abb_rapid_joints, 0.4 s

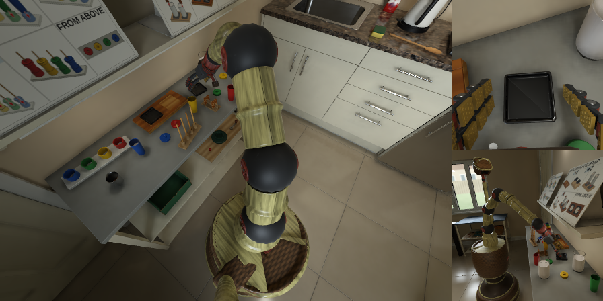R joints 27 19 26 79 39 30 -55, 753 -265 49, 58 6 -81, 0 -100 -8, 100. Torso joints 27. Base. Camera 30 144 684, 40 -34 -85, -65 -76 0
MoveAbsJ [26.8,18.9,26.2,79.3,39.1,30.3,-54.9], vmax, fine, tool0;
g_MoveTo 99.7;
Set_torso [27.0];
Set_base [0.0,0.0,0.0];

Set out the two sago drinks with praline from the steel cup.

MoveAbsJ [26.6,20.0,27.4,78.7,40.8,29.1,-56.8], vmax, fine, tool0;
g_MoveTo 75.6;
Set_base [-0.1,0.0,0.0];
